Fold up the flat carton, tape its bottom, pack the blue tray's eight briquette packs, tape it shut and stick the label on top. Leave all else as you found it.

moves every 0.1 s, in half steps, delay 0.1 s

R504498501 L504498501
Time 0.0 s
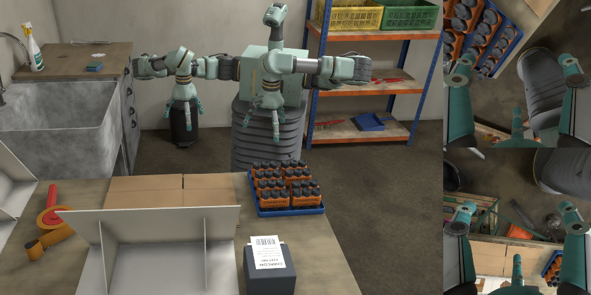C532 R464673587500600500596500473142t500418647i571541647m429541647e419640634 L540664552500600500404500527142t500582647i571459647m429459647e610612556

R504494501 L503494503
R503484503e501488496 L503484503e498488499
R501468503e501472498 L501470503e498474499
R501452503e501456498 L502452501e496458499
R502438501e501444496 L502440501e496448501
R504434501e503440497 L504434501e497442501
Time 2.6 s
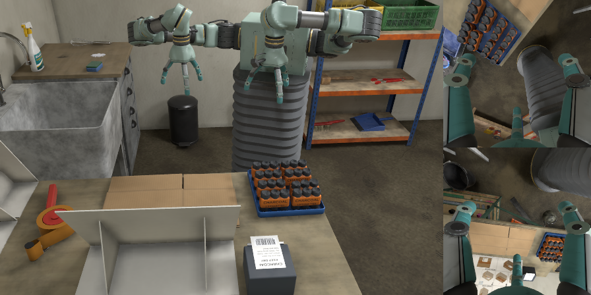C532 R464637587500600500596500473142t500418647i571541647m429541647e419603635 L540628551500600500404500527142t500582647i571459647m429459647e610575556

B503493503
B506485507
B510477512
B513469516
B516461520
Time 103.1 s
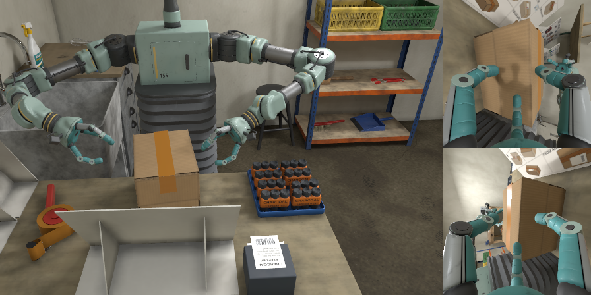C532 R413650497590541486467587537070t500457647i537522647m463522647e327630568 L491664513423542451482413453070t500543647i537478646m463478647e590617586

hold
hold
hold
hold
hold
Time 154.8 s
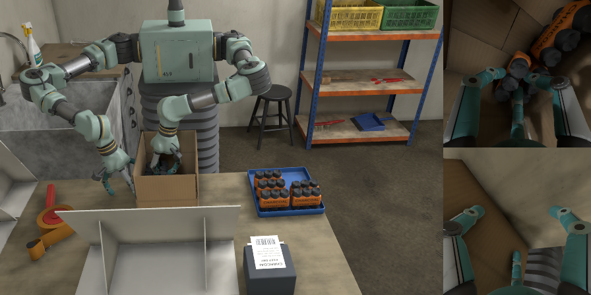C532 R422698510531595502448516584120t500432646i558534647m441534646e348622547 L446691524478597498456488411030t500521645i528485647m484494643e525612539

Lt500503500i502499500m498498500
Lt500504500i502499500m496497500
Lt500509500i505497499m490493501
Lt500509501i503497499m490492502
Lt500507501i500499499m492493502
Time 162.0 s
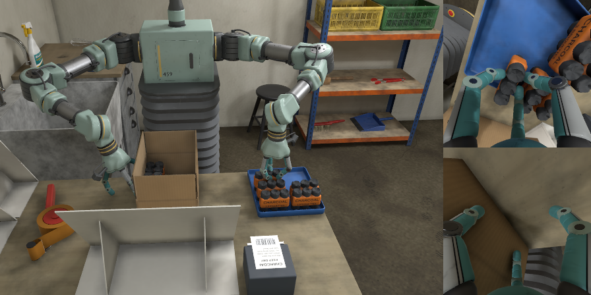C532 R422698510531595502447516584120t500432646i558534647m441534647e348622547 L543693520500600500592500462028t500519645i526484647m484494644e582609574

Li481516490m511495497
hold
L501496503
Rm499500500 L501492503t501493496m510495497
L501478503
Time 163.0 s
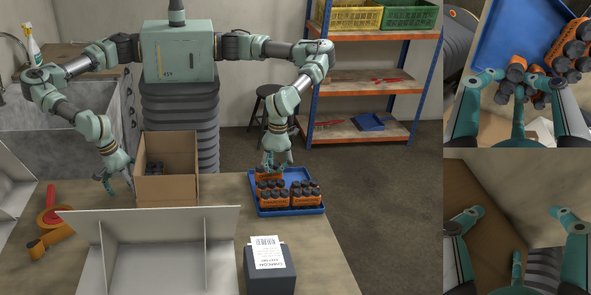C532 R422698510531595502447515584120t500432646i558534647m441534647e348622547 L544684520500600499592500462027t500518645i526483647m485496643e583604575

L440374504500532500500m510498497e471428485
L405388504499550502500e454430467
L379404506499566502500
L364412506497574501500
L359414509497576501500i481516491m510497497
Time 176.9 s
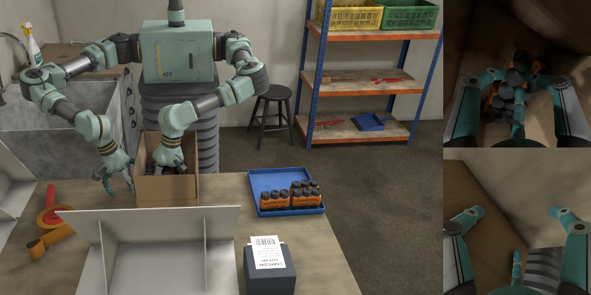C532 R422698510531595502448516584120t500432646i558534647m441534647e348621547 L452689500480598493456484412030t500521644i526485647m483495643e523613538

L477504501i483512492
hold
L493498502
hold
hold
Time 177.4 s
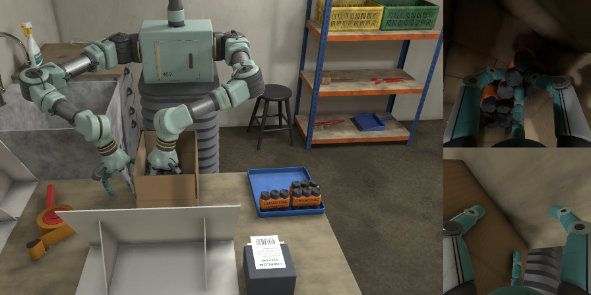C532 R422698510531595502448516584120t500432646i558534647m441534647e348621547 L448691500478597492456483412030t500521644i527486647m484495643e520615538

hold
Lt500497499i490506497m505499499
Lt500499500i499500500m500501500
Lt500502500i501499500m499499500
Lt500503500i502499500m498498500
Lt500504500i502499499m497497500
L503498503t500508500i504498499m491493501
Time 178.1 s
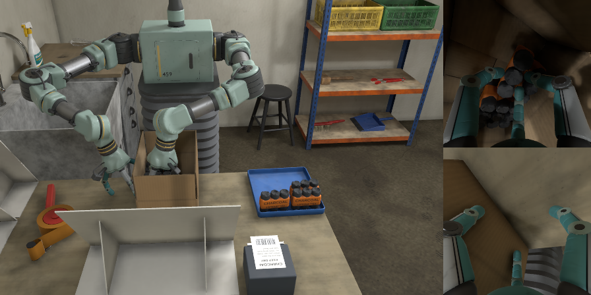C532 R422698510531595502448516584120t500432646i558534647m441534647e348621547 L448691500478597492456483412034t500523645i529484648m482494643e520615538

Lt500508501m490492502
Lt500507502i500499500m491492503
Lt500506502m492493503
Lt500505502i498501500m493494503
L499496504t500505501m493495502
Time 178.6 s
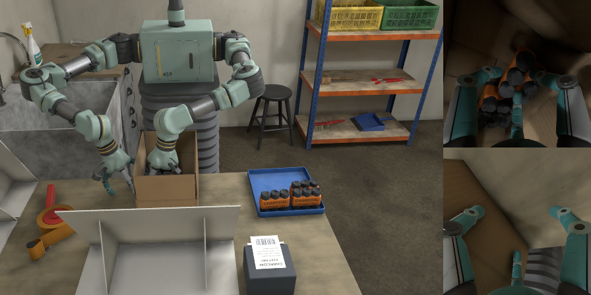C532 R422698510531595502448516584120t500432646i558534647m441534647e348621547 L448691500478597492456483412050t500532646i532482647m473485645e520615538

L499492504
Rt500500501 L501480504t500504501i499500500m494498501
L503464505
L504438508t500503501m496500501
Rt500499500 L505408510m498501500
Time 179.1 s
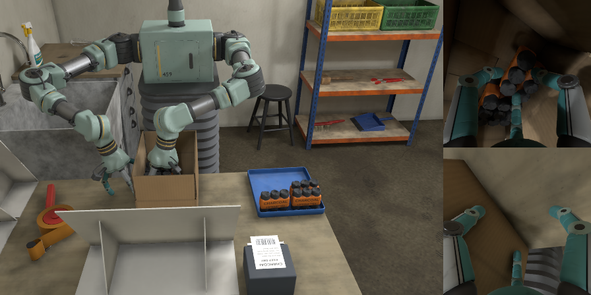C532 R422698510531595501448516584119t500433647i558534647m441534647e348621547 L448689500478597492456483412056t500536647i530483647m468480647e521613538

L508380513501500496500t500499500m503502499
L510358516500500494500t500498499m504502499
L514348515500500492500t500497499m503502499
L520348517500500492500
L543374516502502492500m501501500
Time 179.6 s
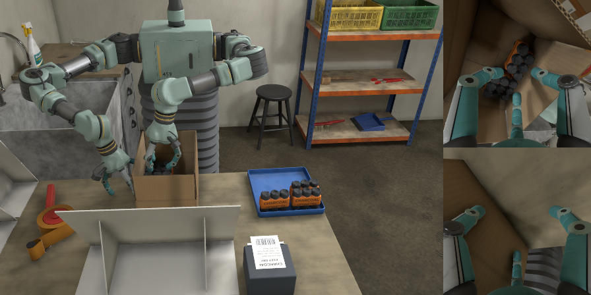C532 R422698510531595502448516584119t500432647i558534647m441534647e348621547 L449666502481598492456484412054t500535647i530483647m469482647e522597540

Rt500499499 L581416515502504492500
L619456514502506492500
L646484514502508492500
L659498514502508492500
L663506515504510493500
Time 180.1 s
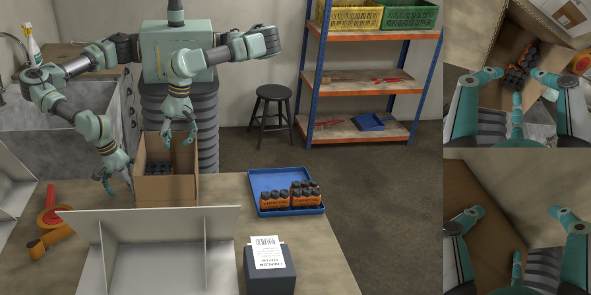C532 R422698510531595502448516584120t500432646i558534647m441534647e348621547 L466649504486599493452487413053t500534647i530483647m470483647e534585546

Rt500499500 L663508515504510493500
L663508515504510493500
L663508513502508492500
L663508513502508492500
L663506513502508492500
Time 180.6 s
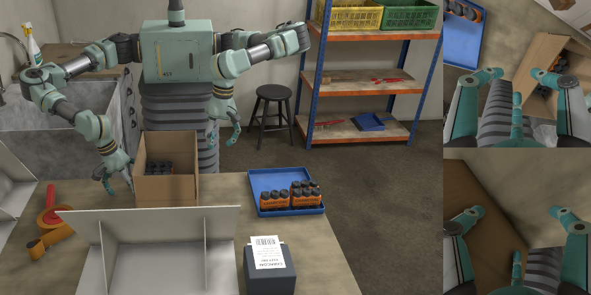C532 R422698510531595502448516584119t500432646i558534647m441534647e348621547 L499651506490599496446491416053t500534647i530483647m470483647e557585556

Rt500499501 L663506515502510492500e571502560
L661506514502510492500
L661508514502510492500
L662508513502510492500
L662508513502508492500
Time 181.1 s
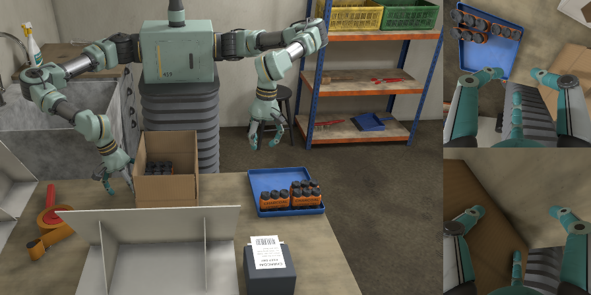C532 R422698510531595501448516584120t500432647i558534647m441534647e348621547 L532653509495600498440495420053t500534647i530483647m470483647e573586570

Rt500499499 L649506513502508492500
L622504513502506494500
L585502510
L546500506501502496500
Rm500499500
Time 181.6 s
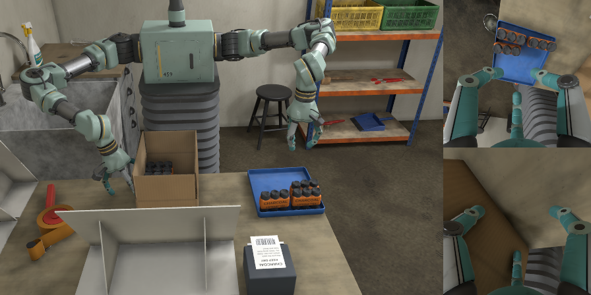C532 R422698510531595502448515584120t500432647i558534647m441535647e348622547 L561655511498600500436499423053t500534647i530483647m470483647e582588579

L503496503501502498500
hold
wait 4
L497498503
hold
hold
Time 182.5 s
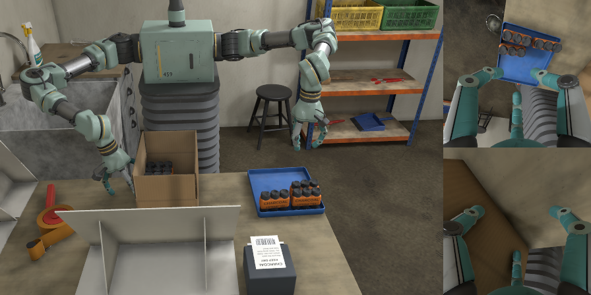C532 R422698510531595502448515584120t500432646i558534647m441534647e348621547 L563655511499600500436500424053t500534647i530483647m470483647e582588579

hold
L492502498500486500500
L486508491500470500500
L476516482500446500500
L470522476500428500500
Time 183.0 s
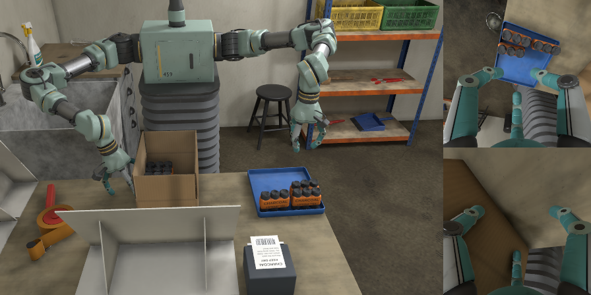C532 R422698510531595502448515584120t500432646i558534647m441534647e348621547 L562656510499600500443500418053t500534647i530483647m470483647e582589578

L465526472500414500500
L461528471498410499500
L459528470498408499500
L459528470498408499500e467516456
L461528471500406500500
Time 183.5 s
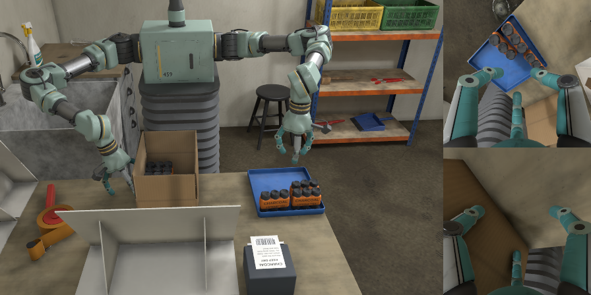C532 R422698510531595502448516584119t500432646i558534647m441534647e348621547 L555662504500600500499500400053t500534647i530483647m470483647e578592572

L461530471500406500500
L461530471500406500500
L461530471500408500500
L461534469500408500500
L463542472500410500500
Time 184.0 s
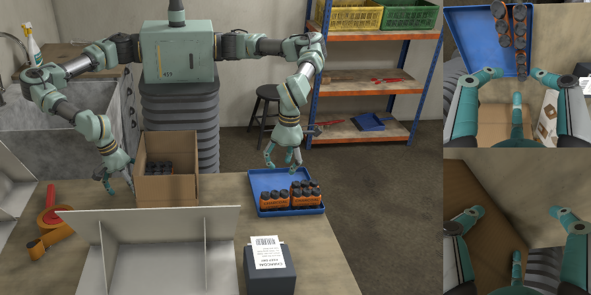C532 R422698510531595502448516584120t500432646i558534647m441534647e348621547 L547668497500600500560500420053t500534647i530483647m470483647e572596564

Rt500500501 L464564474498418499500
L469584478498428499500
L479590485498450499500
L488584492500470500500
Rt500500499 L496566499
